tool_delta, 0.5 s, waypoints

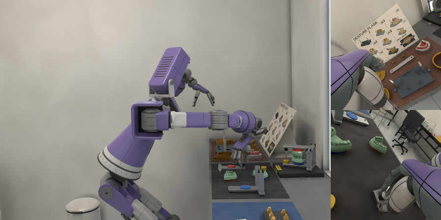R 368 529 1830, 0 100 0, -83 0 -56, 24, tips 15 27 124, 21 66 125, 4 66 125, -12 66 122. L 224 266 2284, 0 100 0, -99 0 11, 96, tips 15 12 123, 21 -106 124, 4 -106 125, -13 -107 122. Base. Camera 558, -1 12 99, 100 6 0

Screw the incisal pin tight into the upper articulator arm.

R500498498500500500492t500504500i500496500m500495500r500495500 B500500500
